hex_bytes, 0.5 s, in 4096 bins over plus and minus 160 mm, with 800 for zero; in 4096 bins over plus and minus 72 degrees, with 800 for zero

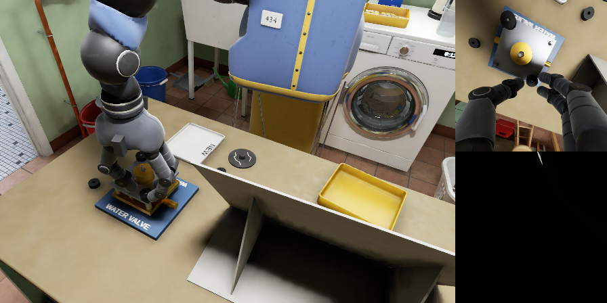R -150 445 401, 0 100 1, 99 0 -13, 25, tips 0 -25 176, 15 23 178, -15 23 178. Camera 552, 2 66 75, 100 -3 0

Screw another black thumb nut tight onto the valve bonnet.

7E580B7F780B806270D5D800800800800800800800800800
